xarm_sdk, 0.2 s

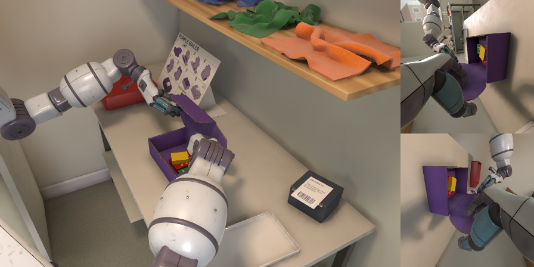R 670 -23 156, 79 30 -53, -35 94 0, 62, tips 21 17 153, 30 99 155, 6 99 155. L 659 291 158, 80 -28 -53, 34 94 1, 62, tips 21 -17 153, 30 -99 154, 6 -100 154. Base. Camera 264 -706 779, 36 73 -58, 89 -45 -1
right.set_servo_cartesian([670.0, -22.6, 155.6, -179.6, 58.0, -159.1])
right.set_gripper_position(444)
right.move_thumb(21.2, 16.6, 153.0)
right.move_index(30.2, 99.0, 154.5)
right.move_middle(6.0, 99.2, 154.5)
left.set_servo_cartesian([658.8, 290.7, 157.6, 178.8, 58.0, 159.2])
left.set_gripper_position(442)
left.move_thumb(21.4, -17.1, 152.8)
left.move_index(29.8, -99.4, 154.0)
left.move_middle(5.7, -99.5, 154.2)
base.move(0.0, 0.0, 0.0)

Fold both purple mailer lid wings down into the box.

right.set_servo_cartesian([678.9, -26.1, 157.1, -179.9, 58.1, -147.9])
right.move_index(30.2, 99.1, 154.5)
left.set_servo_cartesian([666.0, 295.2, 159.6, 179.0, 58.0, 147.5])
left.set_gripper_position(443)
left.move_thumb(21.4, -17.2, 152.8)
left.move_index(29.8, -99.5, 154.1)
base.move(0.1, 0.0, 0.0)
